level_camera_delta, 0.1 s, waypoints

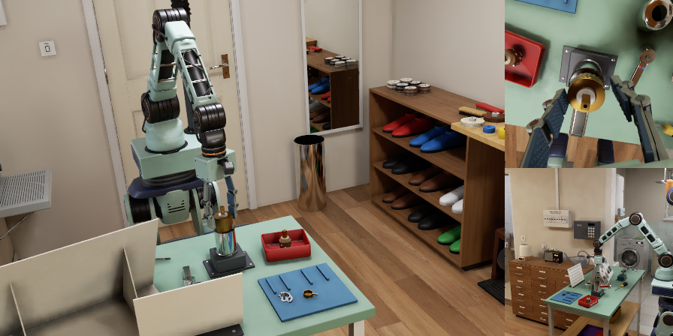R -140 680 1359, 0 100 0, -72 0 -70, 66. Base. Camera 838, -3 37 93, 100 8 0

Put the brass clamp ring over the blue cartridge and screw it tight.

R500504501500438500500 B500500500
